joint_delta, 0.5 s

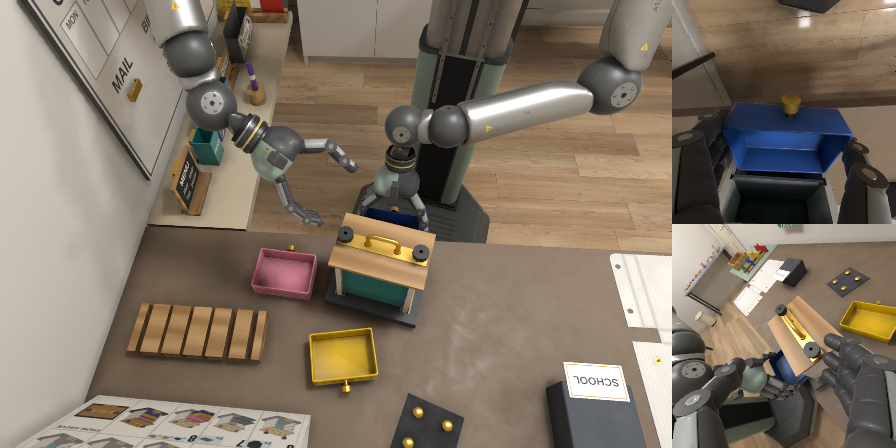R joints 100 49 -146 97 5 34 -173, 522 -153 1060, 4 81 -58, 81 -37 -46, 89, tips 0 -54 145, 23 53 147, 0 53 147, -23 52 147. L joints 21 9 -68 86 -22 -80 5, 420 -55 843, 33 4 -94, -9 100 1, 122, tips 0 75 145, 23 -66 147, 0 -65 146, -23 -65 146. Torso joints 930. Base. Camera 911 9 1661, -47 -19 -86, -32 95 -3

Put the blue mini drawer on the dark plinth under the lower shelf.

R500500500500500500500501t500500500i500500500m500500500r500500500 L510501522486471527468485t500471507i500516502m500517503r500516503 B500500500
